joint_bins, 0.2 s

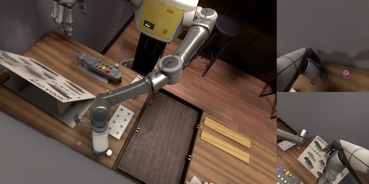R joints 90 81 -42 109 -91 98 -130, 514 -258 374, 0 0 -100, 100 0 0, 104, tips 9 -10 133, 25 112 135, 7 113 135, -11 113 131. L joints 90 8 -99 43 66 -64 108, 863 -40 22, 12 -17 -98, -79 -61 0, 7, tips 16 -35 134, 17 -69 135, 7 -47 80, -11 -44 71. Torso joints 654. Base. Camera 882 40 766, -46 1 -89, -34 92 19

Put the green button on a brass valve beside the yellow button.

128 128 128 128 128 128 128 255 128 128 128 128 128 128 128 128 128 128 128 128 128 128 128 128 128 128 128 4 128 126 128 128 130 128 128 128 128 128 128 128 128 128 128 128
